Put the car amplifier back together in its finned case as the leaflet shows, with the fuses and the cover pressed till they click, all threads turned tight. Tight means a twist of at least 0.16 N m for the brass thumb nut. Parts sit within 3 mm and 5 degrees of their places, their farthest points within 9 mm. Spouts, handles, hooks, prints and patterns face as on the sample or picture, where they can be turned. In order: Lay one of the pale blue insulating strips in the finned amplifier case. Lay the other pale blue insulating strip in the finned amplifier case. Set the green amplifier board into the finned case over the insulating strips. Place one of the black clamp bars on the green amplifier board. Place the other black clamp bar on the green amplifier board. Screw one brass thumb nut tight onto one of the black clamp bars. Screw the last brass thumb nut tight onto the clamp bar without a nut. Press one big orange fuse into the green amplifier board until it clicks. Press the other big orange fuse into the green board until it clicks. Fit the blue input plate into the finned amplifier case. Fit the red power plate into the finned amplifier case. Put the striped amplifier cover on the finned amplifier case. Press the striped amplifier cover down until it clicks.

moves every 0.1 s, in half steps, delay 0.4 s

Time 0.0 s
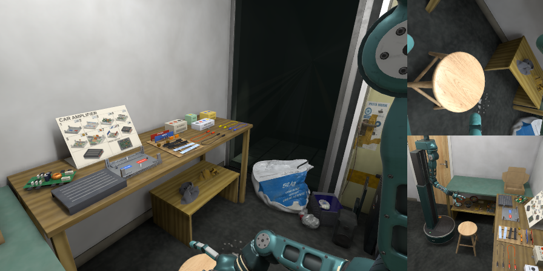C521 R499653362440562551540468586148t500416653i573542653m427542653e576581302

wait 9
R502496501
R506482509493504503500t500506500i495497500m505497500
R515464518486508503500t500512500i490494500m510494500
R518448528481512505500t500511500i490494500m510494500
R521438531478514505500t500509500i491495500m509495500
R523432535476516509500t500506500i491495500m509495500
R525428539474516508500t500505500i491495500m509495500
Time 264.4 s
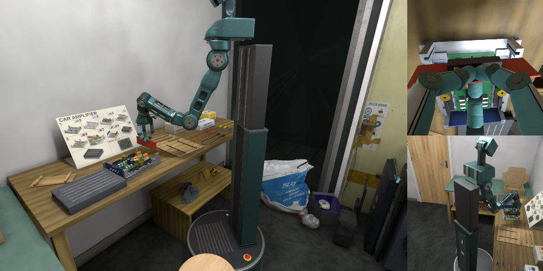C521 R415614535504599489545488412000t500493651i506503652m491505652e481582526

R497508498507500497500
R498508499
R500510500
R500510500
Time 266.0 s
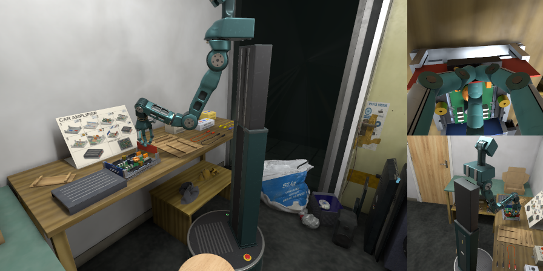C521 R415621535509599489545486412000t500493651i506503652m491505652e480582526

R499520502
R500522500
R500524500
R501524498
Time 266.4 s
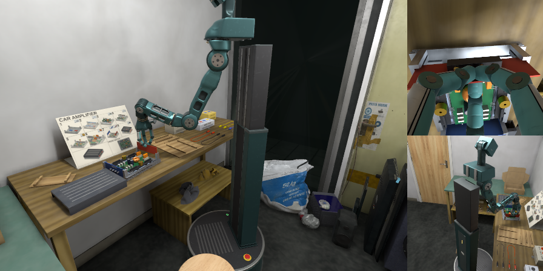C521 R415621535509599489545487412000t500493651i506503652m491505652e481582526

R500518500
R500514500
R500510500
R500506500
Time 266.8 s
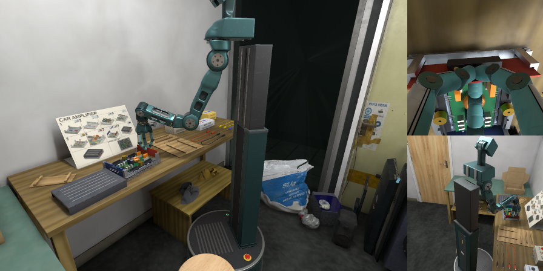C521 R415626535509599489545486412000t500493651i506503652m491505652e482583526

hold
hold
Rt500509495i489493493m512493493
Rt500503499i496498498m504498498
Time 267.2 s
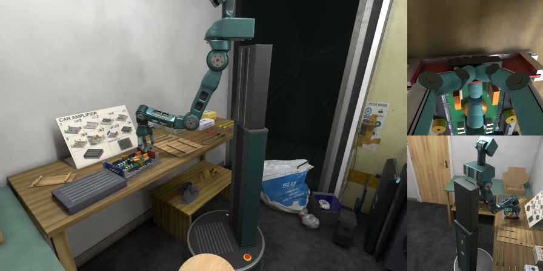C521 R415630535509599489545486412000t500493651i506503652m491505652e482583526

Rt500499500i501500500m499500500
Rt500499500
Rt500498500i501501500m499501500
Rt500498499i502501499m499501499
Rt500494500i505503500m496502500
Rt500493500i506503500m496503500
Rt500495501m497502501
Rm500500501
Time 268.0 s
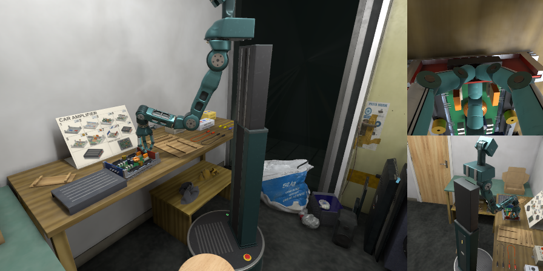C521 R415630535509599489545487412004t500491652i508505652m488507652e482583526

Rm501499500
hold
hold
hold
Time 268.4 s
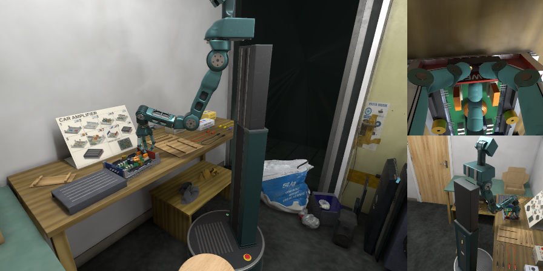C521 R415630535509599489545487412016t500484652i514508652m485509653e482583526

R501480498500498500500t500505500i497498501m504497500
R500460496500494504500
R499458476502488515500i496498500
R500470453504480524500t500504498i495497497m505497497
R501482437509472536500t500501500i499499500m501499500
R501490430511466547500t500499500
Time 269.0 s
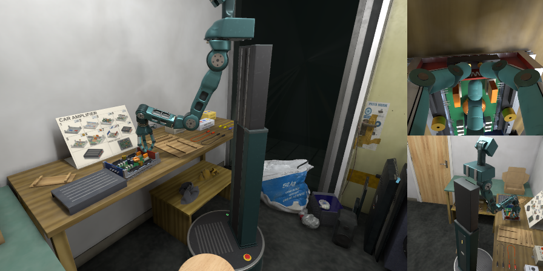C521 R415626535508599489547487413010t500488653i512507653m488507653e482583526

R499494425512460545500
R499496422513454536500
R496498415511446523500
R493500409512438512500
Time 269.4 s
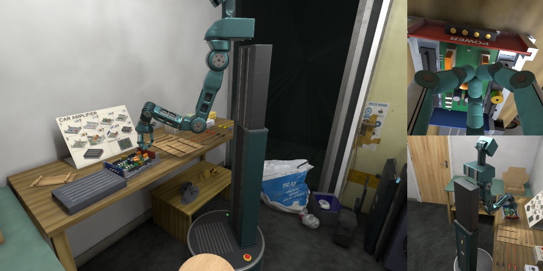C521 R414621525488599494562503421004t500490652i509505652m491505652e491586523

R491502403513434506500
R492502401512434503500
R492504399511434502500
R492510399509436501500
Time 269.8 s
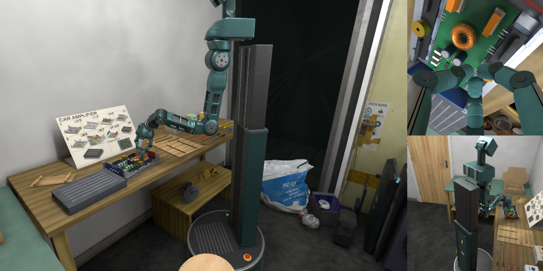C521 R413620507467594494583526451006t500489652i510506653m490506653e506589522

R492520406508446502500
R494530419507458507500
R495538447505472508500
R499540476502484504500
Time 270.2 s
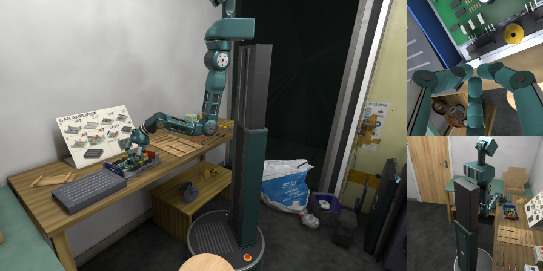C521 R411621484470594487595531499006t500488652i510506653m490506653e504589520

R500526493
R500508500499498502500
hold
hold
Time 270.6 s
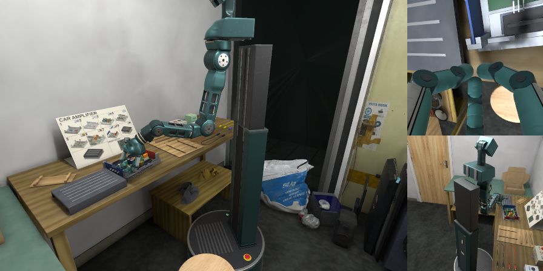C521 R410628470470594484590534527006t500488652i510506653m490506653e500588517

R500508500
R500516500
R499518502501500498500
R499516502
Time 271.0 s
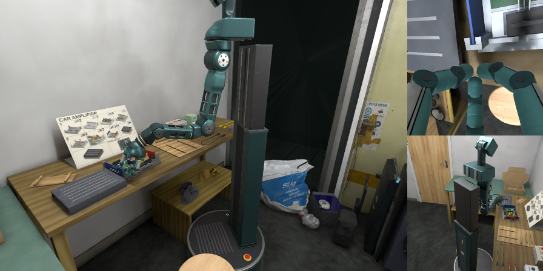C521 R410630469469594484589534528006t500488652i510506653m490506653e501588517

R498516499
R499516497
R494510482500504500500
R492504467500508500500
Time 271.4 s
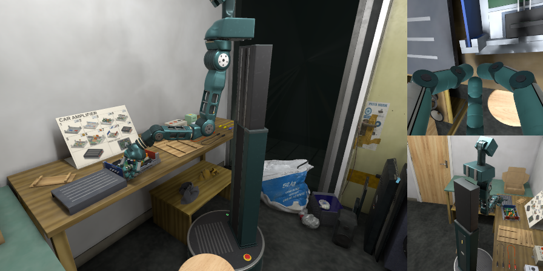C521 R410633469470594484590534529006t500488652i510506653m490506653e501588517

R493500465500510500500
R497500467498510499500t500499501
R497500470500510500500
R498500473500508500500
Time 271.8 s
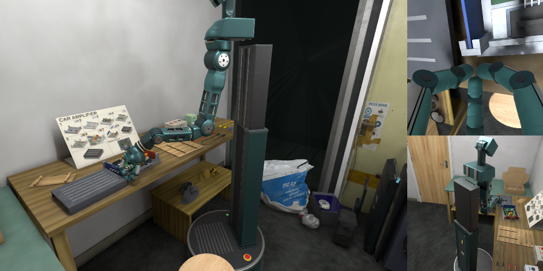C521 R409636467469594485590534527006t500489652i510506653m490506653e500588516

R496500472500508500500t500498502
R496500472500510500500
R496500472500510500500t500497502
R494500471500508500500t500497501
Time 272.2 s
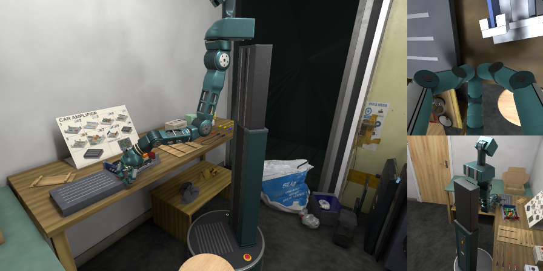C521 R409636460469594487592533520005t500490652i510506653m490506653e496586511

R493500472500508500500
R493500472500510500500
R495500474500510500500
R493500472500510500500
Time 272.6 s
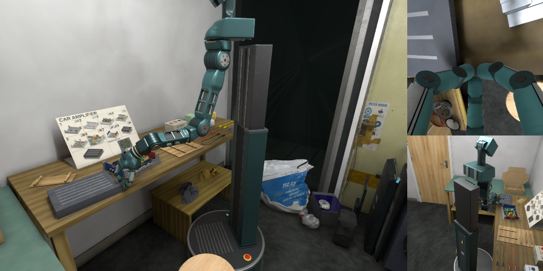C521 R408636455468594489593533513005t500490653i510506653m490506653e494585507

R493500472500508500500
R493500472500508500500t500498500
R493500472500510500500
R491498473500510500500t500498500
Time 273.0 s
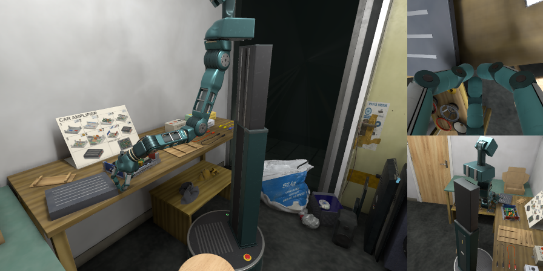C521 R407636449467594492594533507006t500489653i510506653m490506653e490582501

R490498475500508500500
R490500475500508500500t500498501
R491500476500510500500
R491500476500510500500
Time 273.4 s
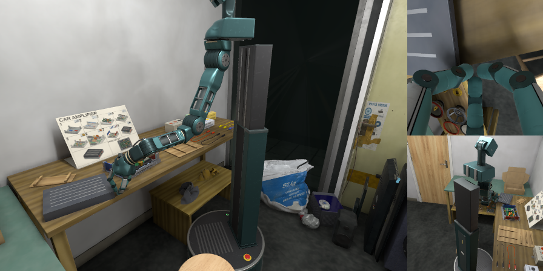C521 R405636443467594494594533500006t500489652i510506653m490506653e487578495

R499498486
R506496499
Rt500500501
Rt500501500
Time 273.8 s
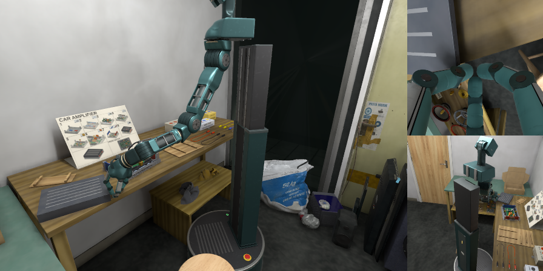C521 R404636438466594496594533493006t500488652i510506653m490506653e482573488

Rt500502499
R500500500
R500498500
R500486500
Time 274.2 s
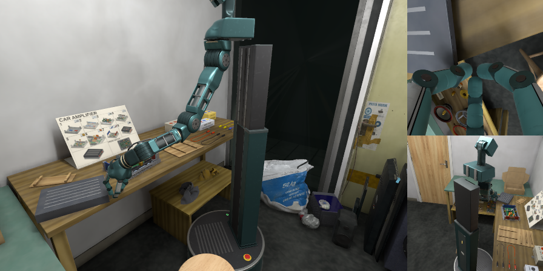C521 R404635437466594497594533492007t500487653i510506653m490506653e482572486

R500472500
R500466500
R502468501
R502480501
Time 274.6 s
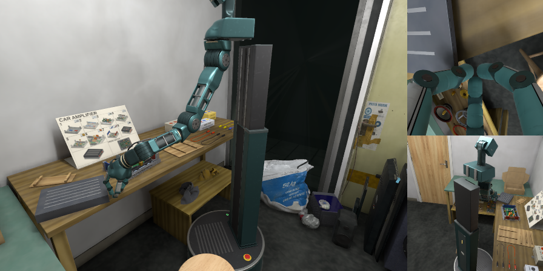C521 R404635437466594497594533492006t500489652i510506653m490506653e482572486

R500494500
hold
hold
hold
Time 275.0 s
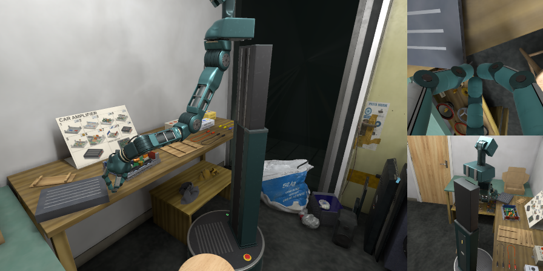C521 R404628437466594497594534492006t500489652i510506653m490506653e483573487

Rt500506500i500500502m499500502
Rt500523496i499499503m501500503
Rt500534490i504502507m496502507
Rt500535485i503502505m495503506
Rt500526486i503502503m493504505
Rt500512492i497499500m503498500
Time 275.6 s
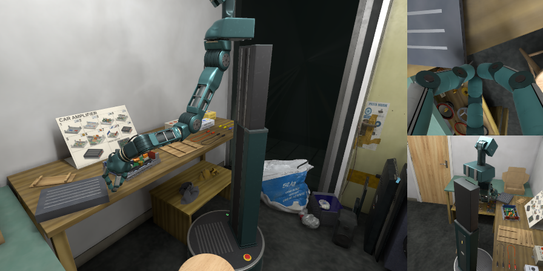C521 R404628437466594497594533492004t500493652i510506654m490506654e483573487

Rt500504497i498499500m502499500
Rt500496502i498499498m504498497
Rt500489507i497498486m504498486
Rt500476513i500500467m503499467
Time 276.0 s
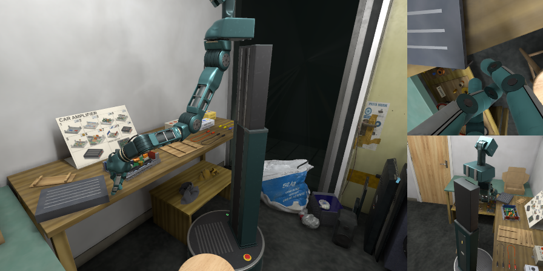C521 R404628437466594497594533492030t500532638i515509661m482510662e483573487

Rt500474512i504502459m494503458
Rt500482508i508505471m491505468
Rt500485509i504502483
Rt500489505i503502492m497502496
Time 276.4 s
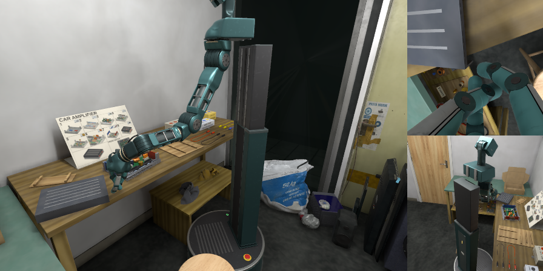C521 R404628437466594497594533492013t500525642i508505651m491505652e483573487

Rm499501498
R500498500498502499500i501501497
R499492502494510501500
R498486503488522504500
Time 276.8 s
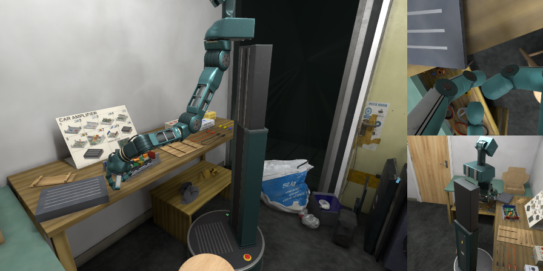C521 R404628437466594497594533492012t500506650i516509616m484509614e483573487

R499484506480534506500
R498484511474544505500
R497486512469550505500
R493488515466554505500
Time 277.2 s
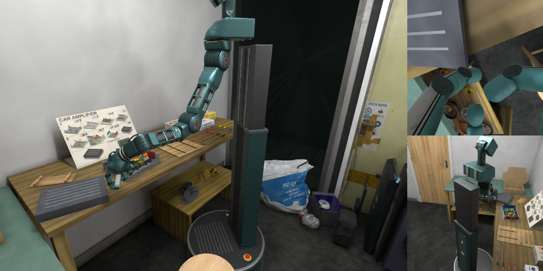C521 R404627437465594496593534486010t500500652i517510613m483510613e483573487

R492492516465556504500
R492494516463556503500
R494496517462554500500
R494496517461554499500
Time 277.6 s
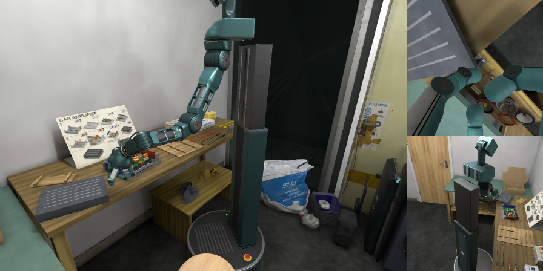C521 R403624439459591489581530449010t500500652i517510613m483510613e483573487

R492498516459554498500
R493498515457552497500
R495498516457550497500
R494500517455548496500
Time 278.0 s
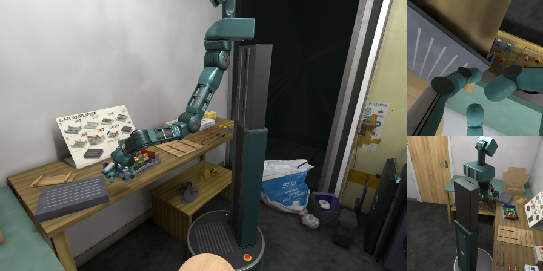C521 R401622443452586482551511415010t500500652i517510613m483510613e482573487

R494502517454548495500
R492500516454548495500
R492500516453546492500
R494502517451544491500
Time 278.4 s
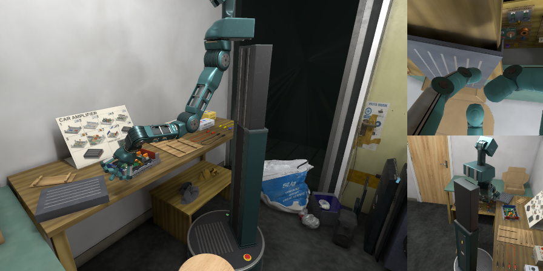C521 R400622446445580475514480403010t500500652i517510613m483510613e481573489

R493502519450544490500
R492500521450542490500
R490500520452538490500
R492502521457532490500
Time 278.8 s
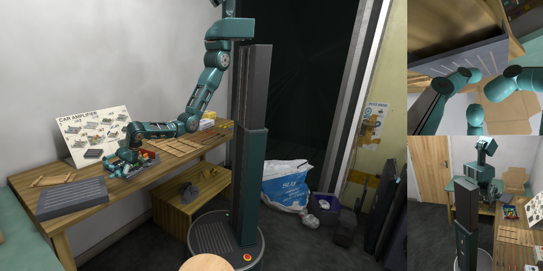C521 R398622449439573469480447417010t500500652i517510613m483510613e480575495

R491500518465526492500
R493500515475518494500
R496500507486510496500
hold
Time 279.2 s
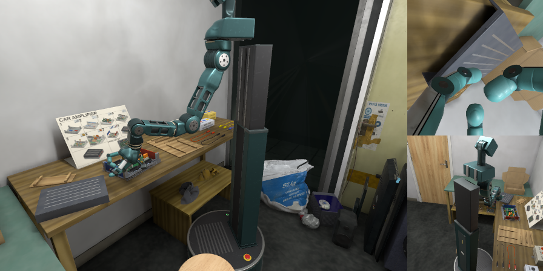C521 R396622454433565463454426452010t500500652i517510613m483510613e481578502

R502500501
hold
R500500500
hold
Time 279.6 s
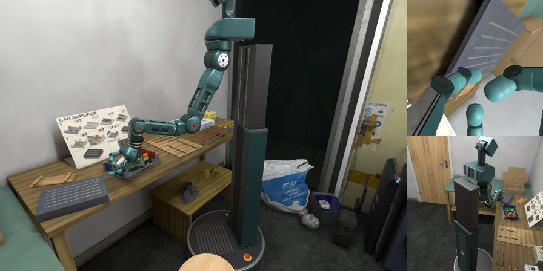C521 R395622456432562461446421470010t500500652i517510613m483510613e482580506

R500510500e500510500
R500526500e502526501
R500542500e502538501
R500550500e502542501
R500548500e502542501
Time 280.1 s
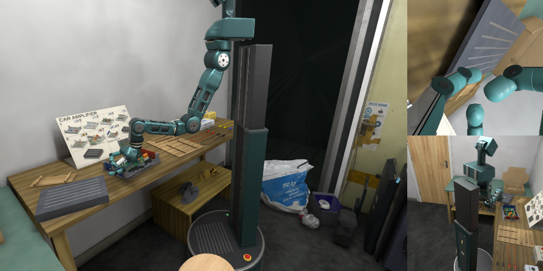C521 R395622456432562461446421470010t500500652i517510613m483510613e482580506

R500542500e502542501
R500532500e500542500
R500518500e500532500
hold
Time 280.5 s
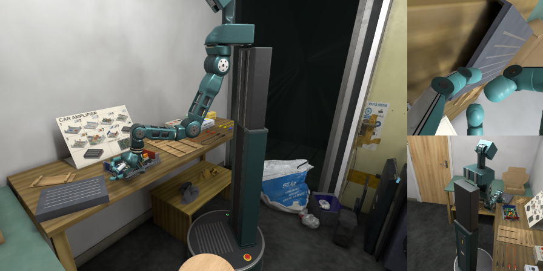C521 R395630456432562461446421470010t500500652i517510613m483510613e482587506

hold
hold
hold
R497504498
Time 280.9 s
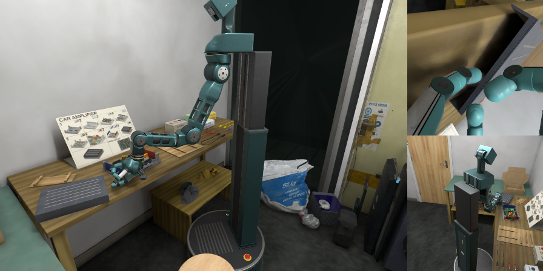C521 R395637456432562461446421470010t500500652i517510613m483510613e482596506

R493508496
R490508494
R490508494
R486506492
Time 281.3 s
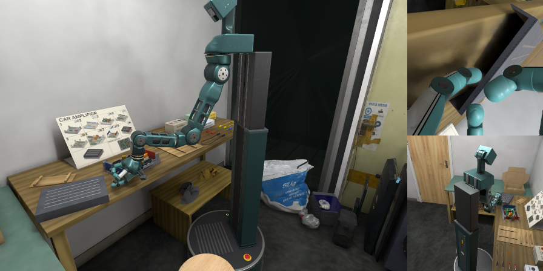C521 R395637456432562461446421470010t500500652i517510613m483510613e482596506

R481502489
R474500484
R468500483
R466500484
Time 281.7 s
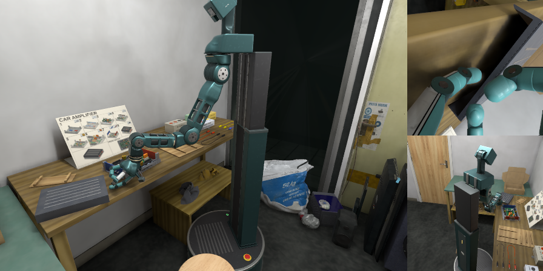C521 R392639455432562461446421470010t500500652i517510613m483510613e479594505

R465500488
R467500489
R470500488
R476500490
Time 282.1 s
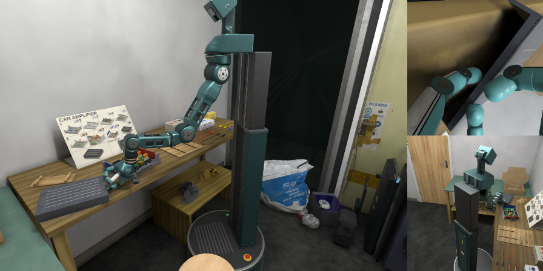C521 R387639451432562461446421470010t500500652i517510613m483510613e475591502

R484500492
R490500496
hold
R500498500
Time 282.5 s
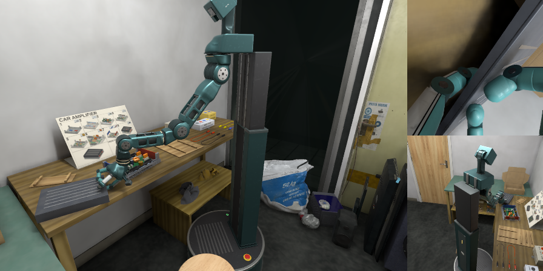C521 R380639449432562461446421470010t500500652i517510613m483510613e468585498

hold
R500498500501500503500
R500492500495498511500
R503484499490498517500
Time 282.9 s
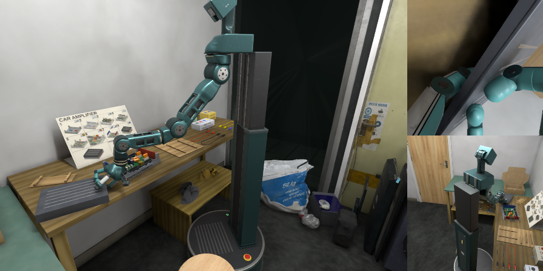C521 R378639448432562461446421470010t500500652i517510613m483510613e465582497

R503480502491500515500
R502476501494500513500
R502478501495500511500
R500478500494500510500
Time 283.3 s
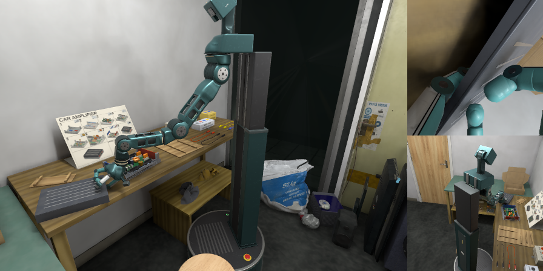C521 R378638448429557459450418471010t500500653i517510613m483510613e467584498

R500478500495500509500t500502499
R502476501496500507500
R502476501497500505500
R502478501497500505500t500504498
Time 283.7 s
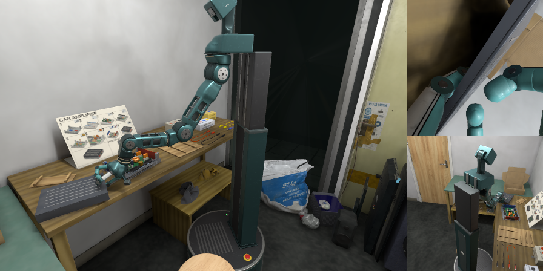C521 R378633448424548457459412476011t500499653i517510613m483510613e472589501

R500478500496500507500
R502476501496500507500t500504498
R502476501496500507500t500504498
R502476501496500507500
